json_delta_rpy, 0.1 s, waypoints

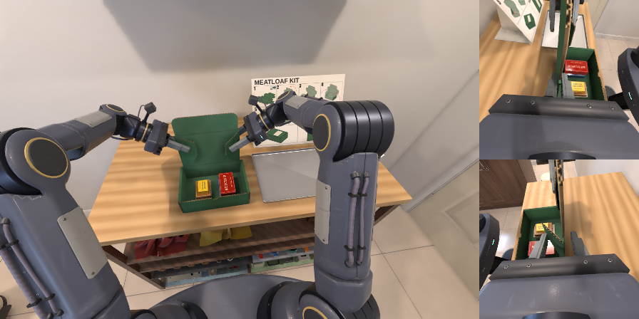R 546 -54 176, -2 82 -58, 100 1 -2, 46. L 548 106 174, -1 -82 -58, -100 0 2, 7. Base. Head -8 47. Camera 53 -11 624, 67 -10 -73, -14 -99 0

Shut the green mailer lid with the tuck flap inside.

{"right": {"position": {"x": -0.7, "y": -28.1, "z": 10.6}, "rotation": {"roll": -0.2, "pitch": 0.0, "yaw": -1.2}}, "left": {"position": {"x": 0.4, "y": -0.5, "z": 0.0}, "rotation": {"roll": -0.3, "pitch": -0.1, "yaw": 0.5}, "grip": 0.00}, "base": {"forward": 0.5, "left": -0.4, "turn_left": 0.0}, "head": {"pan": 0.2, "tilt": 0.0}}
